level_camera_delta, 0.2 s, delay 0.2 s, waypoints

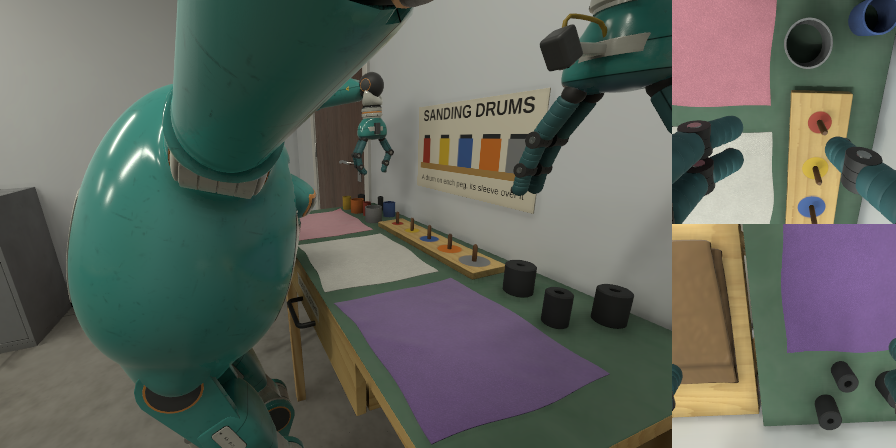R 240 64 285, 0 100 0, -33 0 94, 126, tips 0 -75 146, 12 74 147, -12 74 147. L 109 113 972, 1 100 0, 95 -1 31, 52, tips 0 35 146, 12 -34 147, -12 -34 147. Base. Camera 1160, -1 28 96, 100 5 0

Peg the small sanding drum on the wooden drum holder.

R500500500500500499500 L494504527500481500501t500500500i500500500m500500500 B500500500
